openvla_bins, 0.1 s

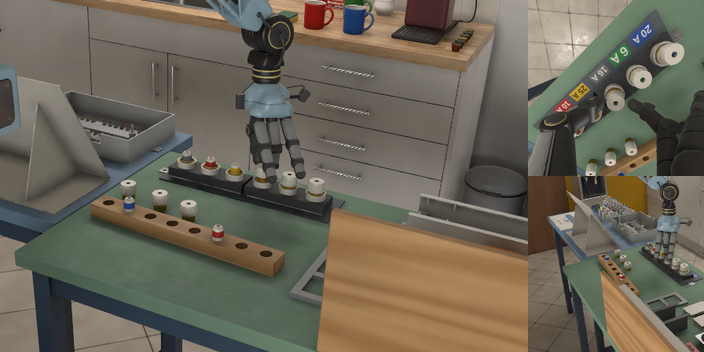R 0 -34 1609, -3 93 36, 37 35 -86, 40, tips 0 -32 175, 30 125 157, 0 31 178, -30 120 161. Camera 742, 5 -90 -43

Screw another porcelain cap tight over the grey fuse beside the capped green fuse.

128 128 128 130 96 113 67 128 128 128 128 128 128 128 128 128 128 128 128
